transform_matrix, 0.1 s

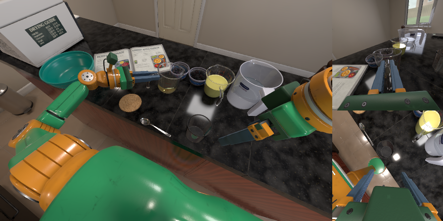R 283 -69 197, 9 18 -98, 78 -63 -5, 80. L 437 236 115, 72 -66 -24, -68 -74 1, 13. Camera 117 33 458, 48 23 -85, 44 -90 0
right matrix: 0.626 0.775 0.087 0.283 0.755 -0.630 0.183 -0.069 0.196 -0.049 -0.979 0.197; gripper: 0.080
left matrix: 0.180 -0.675 0.715 0.437 -0.156 -0.738 -0.657 0.236 0.971 0.007 -0.238 0.115; gripper: 0.013

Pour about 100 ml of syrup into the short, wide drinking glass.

right matrix: 0.626 0.775 0.087 0.282 0.755 -0.630 0.183 -0.070 0.196 -0.049 -0.979 0.197
left matrix: 0.171 -0.676 0.717 0.437 -0.150 -0.737 -0.659 0.235 0.974 0.005 -0.227 0.119; gripper: 0.000
